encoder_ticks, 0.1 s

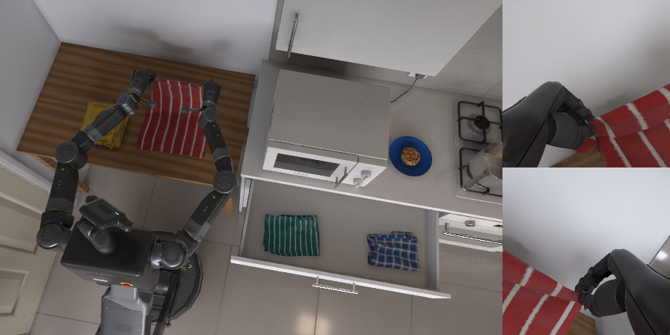R joints 105 30 -99 59 33 -25 74, 833 -210 982, 63 12 -76, 77 -2 64, 0, tips 12 39 124, 23 49 125, 5 55 126, -10 43 56, -22 42 51. L joints 98 11 -83 49 25 -34 68, 840 50 984, 63 -15 -76, -77 2 -64, 0, tips 15 -39 124, 21 -52 126, 3 -52 126, -13 -47 122, -28 -49 109. Torso joints 181. Base. Camera -52 -460 2441, 34 0 -94, 14 -99 5
3245,2390,923,2715,2422,1766,2887,0,12,39,124,23,49,125,5,55,126,-10,43,56,-22,42,51,3166,2171,1104,2601,2329,1661,2825,0,15,-39,124,21,-52,126,3,-52,126,-13,-47,122,-28,-49,109,181,0,0,2048

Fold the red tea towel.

3211,2358,942,2642,2385,1808,2896,0,20,76,104,18,32,116,5,36,115,-10,43,56,-21,41,52,3149,2127,1108,2509,2293,1715,2837,0,20,-76,104,19,-30,115,5,-41,119,-13,-47,122,-28,-49,109,181,0,0,2048
